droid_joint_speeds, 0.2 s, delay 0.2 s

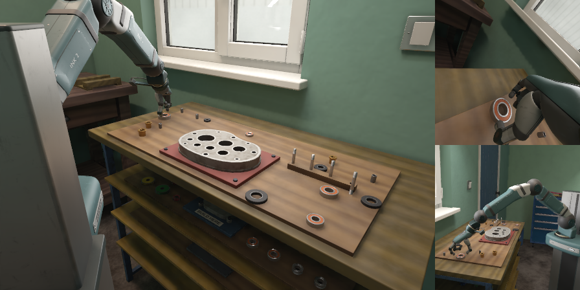R joints 25 45 80 19 0, 695 -275 32, 0 0 -100, 91 -42 0, 38, tips 15 11 113, 15 83 114, 6 44 74. Torso joints 552. Base. Camera -421 -224 385, 88 -22 -41, -24 -97 1

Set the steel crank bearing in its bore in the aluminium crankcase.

[0.00, 0.06, 0.00, -0.06, 0.00, 0.61, 0.000, 0.000, 0.000, 0.000, 0.000, 0.000, 0.000, 0.000, 0.000, 0.000, 0.000, 0.000, 0.00]
